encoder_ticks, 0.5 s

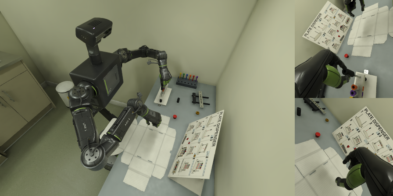R joints 77 48 -79 132 51 -80 64, 414 -105 172, 0 0 -100, 94 33 0, 28, tips 15 17 124, 15 76 125, 6 43 74, -10 40 66, -21 39 59. L joints 36 69 -24 128 87 -73 -4, 382 235 200, 0 0 -100, -63 78 0, 7, tips 15 -31 124, 15 -61 125, 7 -45 63, -10 -43 56, -22 -42 50. Torso joints 426. Base. Camera 525 -574 897, -22 66 -72, 95 32 1
2921,2591,1151,3546,2631,1138,2778,28,15,17,124,15,76,125,6,43,74,-10,40,66,-21,39,59,2453,2837,1770,3500,3034,1213,2001,7,15,-31,124,15,-61,125,7,-45,63,-10,-43,56,-22,-42,50,426,0,0,2048

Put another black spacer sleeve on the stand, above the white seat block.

2921,2591,1151,3547,2630,1138,2779,27,15,16,124,15,77,125,6,43,74,-10,40,66,-21,39,59,2439,2837,1766,3495,3026,1225,1993,0,16,-40,122,16,-52,123,7,-44,64,-10,-43,56,-21,-41,51,426,0,0,2048
